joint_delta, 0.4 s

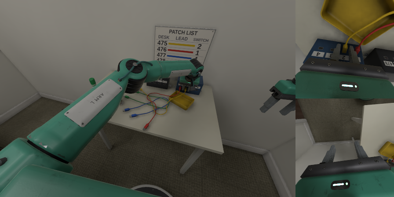R joints 132 70 -122 111 -75 93 -143, 500 -417 205, 0 0 -100, 0 100 0, 60. L joints 95 -13 -113 39 -82 65 -132, 775 -135 54, 32 -3 -95, 11 99 1, 26. Torso joints 516. Camera 136 13 532, 71 14 -69, 19 -98 0

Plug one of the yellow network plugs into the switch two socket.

R500500500501500500501500 L533528504563498506537491
